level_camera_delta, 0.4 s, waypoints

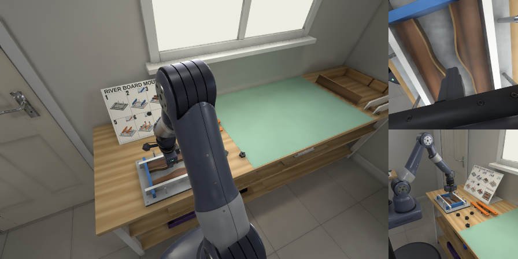R -107 683 455, 1 100 0, -39 0 92, 0. Base. Camera 1524, 0 71 71, 100 0 0

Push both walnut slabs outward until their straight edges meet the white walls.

R499527501500500500526 B500500500
